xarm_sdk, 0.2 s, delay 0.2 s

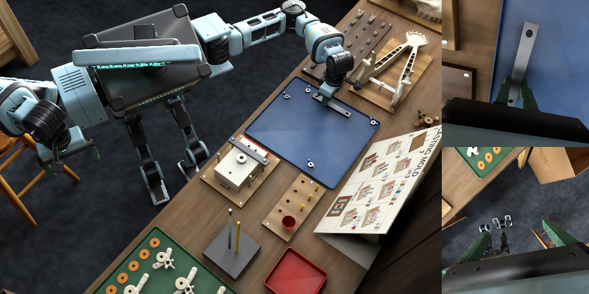R 380 -322 279, 0 0 -100, 0 -100 0, 110. L 379 572 23, -1 0 -100, 41 -91 0, 21. Base. Camera 1021 -187 1201, -47 22 -85, 45 89 -1
right.set_servo_cartesian([380.5, -322.3, 278.9, 180.0, -0.1, 0.0])
right.set_gripper_position(850)
left.set_servo_cartesian([379.4, 572.2, 22.8, -179.8, 0.3, 24.4])
left.set_gripper_position(164)
base.move(0.0, 0.0, 0.0)

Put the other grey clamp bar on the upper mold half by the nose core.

right.set_servo_cartesian([380.4, -322.5, 278.9, 180.0, -0.1, 0.0])
left.set_servo_cartesian([388.9, 529.4, 61.0, -179.8, 0.2, 24.4])
left.set_gripper_position(2)
base.move(-0.1, 0.1, 0.0)
